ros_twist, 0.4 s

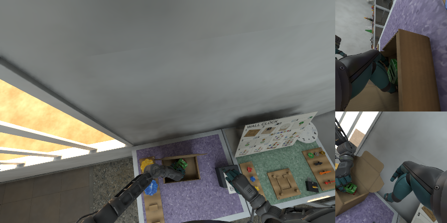R 122 -281 230, 51 23 -83, 76 33 56, 28, tips 15 17 124, 15 77 125, 6 43 75, -10 40 66. L 194 -85 32, 39 -53 -75, 80 60 0, 37, tips 15 -10 124, 15 -79 125, 7 -44 63, -10 -42 56. Base. Head -11 69. Camera 215 -11 989, 36 -7 -93, -20 -98 0

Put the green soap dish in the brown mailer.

right_twist: {linear: {x: 0.000, y: 0.000, z: 0.000}, angular: {x: 0.00, y: 0.00, z: 0.00}}
right_gripper: {position: 0.027}
right_thumb: {thumb_x: 0.000, thumb_y: 0.000, thumb_z: 0.000}
right_index: {index_x: 0.000, index_y: 0.000, index_z: 0.000}
right_middle: {middle_x: 0.000, middle_y: 0.000, middle_z: 0.000}
right_ring: {ring_x: 0.000, ring_y: 0.000, ring_z: 0.000}
left_twist: {linear: {x: 0.001, y: 0.001, z: -0.019}, angular: {x: 0.00, y: 0.00, z: 0.00}}
left_gripper: {position: 0.039}
left_thumb: {thumb_x: -0.002, thumb_y: 0.037, thumb_z: 0.002}
left_index: {index_x: -0.002, index_y: -0.035, index_z: 0.004}
left_middle: {middle_x: 0.000, middle_y: 0.000, middle_z: 0.000}
left_ring: {ring_x: 0.000, ring_y: 0.000, ring_z: 0.000}
cmd_vel: {linear: {x: 0.000, y: 0.000}, angular: {z: 0.000}}
head: {pan: 0.00, tilt: 0.00}
